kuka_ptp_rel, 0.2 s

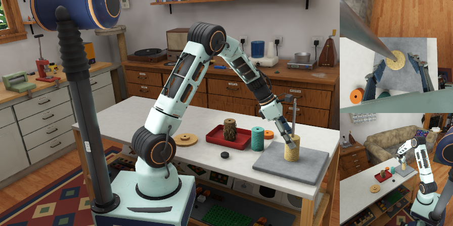R joints 44 33 12 101 -51 42 96, 429 -430 112, -3 -50 -86, -100 6 0, 76. Torso joints 284. Base. Camera -746 -307 726, 88 28 -38, 26 -96 -9

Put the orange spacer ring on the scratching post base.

PTP_REL {A1 -0.87, A2 -1.67, A3 0.45, A4 1.05, A5 0.72, A6 0.97, A7 0.18}
GRIP(81.9)
